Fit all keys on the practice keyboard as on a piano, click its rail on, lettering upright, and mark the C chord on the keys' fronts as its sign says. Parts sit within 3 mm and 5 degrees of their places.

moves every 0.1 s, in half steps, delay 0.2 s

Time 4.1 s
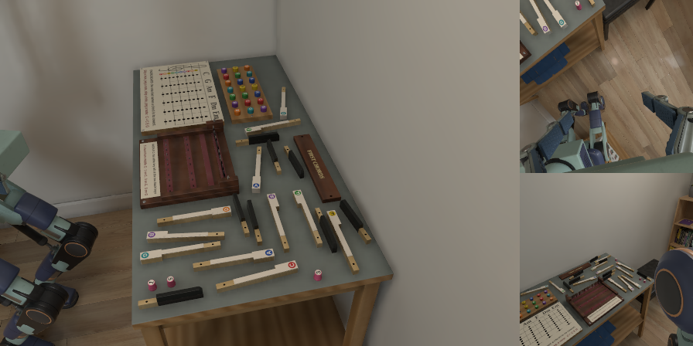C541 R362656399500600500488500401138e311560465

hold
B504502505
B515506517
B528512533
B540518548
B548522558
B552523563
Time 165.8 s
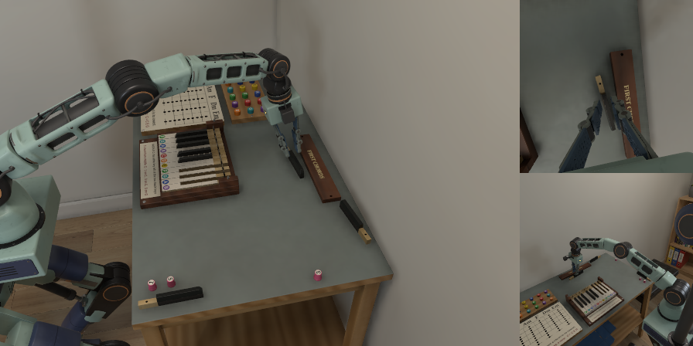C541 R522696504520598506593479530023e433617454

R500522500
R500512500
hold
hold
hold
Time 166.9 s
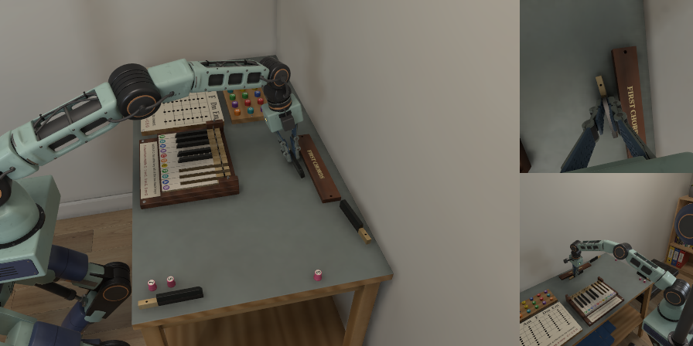C541 R522701504520598506593479530011e433618454

R500498500
R500486500
R498470500502502500500
R492446498502506502500
R480432493502514504500
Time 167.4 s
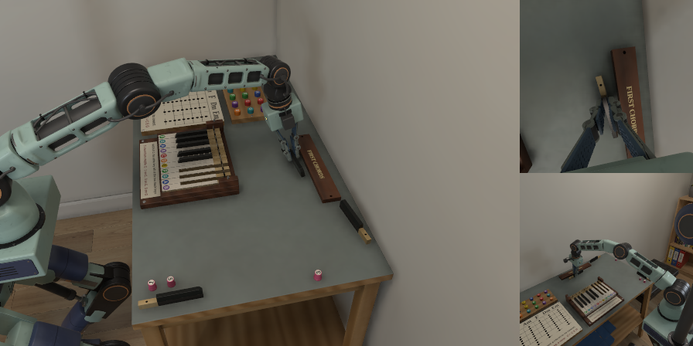C541 R522698504521598507593478529011e433616454

R453432488504536508500
R425444480507558512500
R411460475507568514500
R405478473505574516500
R403492475505576516500
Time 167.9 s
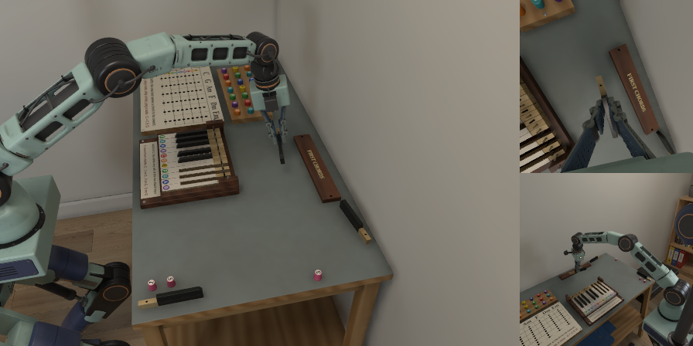C541 R507682500516599505598485490011e423597450

R405498475503574516500
R405500475501576516500
R403502475499576514500
R401504473499576514500
R405504475497574512500
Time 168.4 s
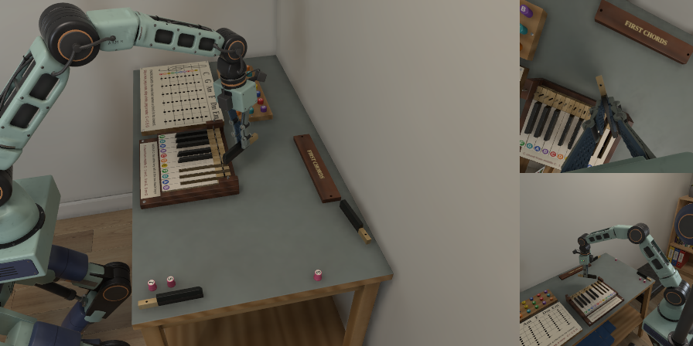C541 R481681493505600501568497427011e408580448

R421508480495562512500
R439512485495548510500
R464516490498530506500
R484516495498514502500
R494512498
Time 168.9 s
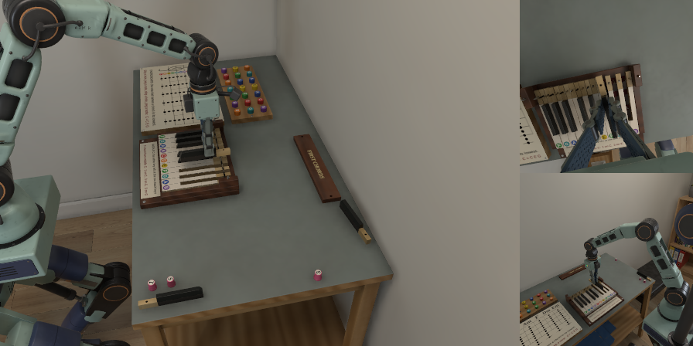C541 R462683488497600498523499403011e398573447

hold
R500500500
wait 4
R500502500502500500500
R500506500
R500510500504500500500
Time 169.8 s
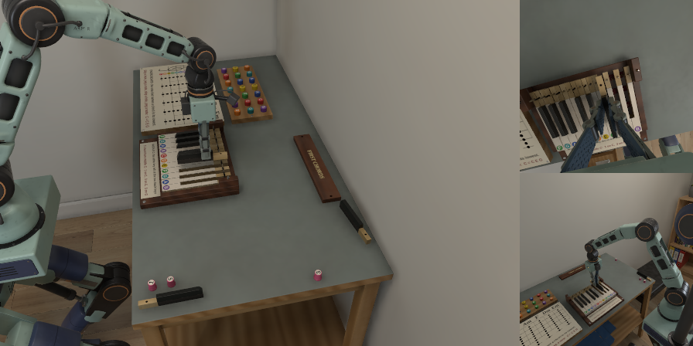C541 R461685488497600498521499402011e398574447

R500512500
R500512500
R500512500
R500512500
R500510500
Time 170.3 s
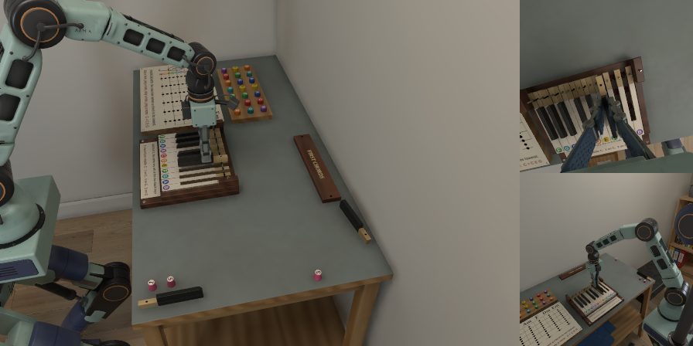C541 R461688488497600500521500402011e399574447

R500512500
R500512500
R500512500
R500510500
R500510500
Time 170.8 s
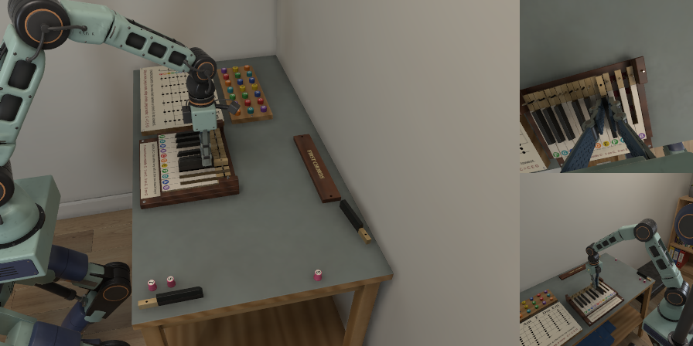C541 R461691488497600500521500402011e400575448

R500512500
R498512500
hold
R500502500
hold
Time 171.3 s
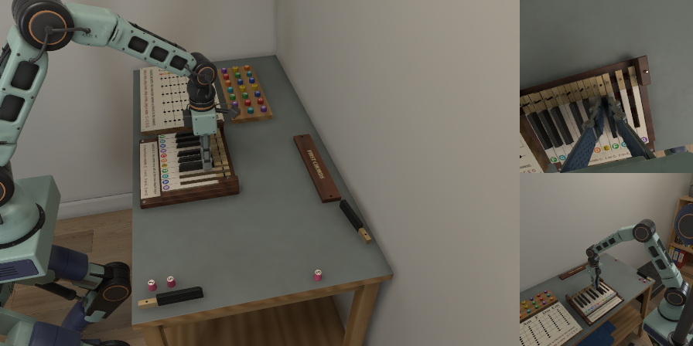C541 R461694488497600500521500402011e401576448

hold
R500500500500500500510
R500500500500500500504
hold
hold
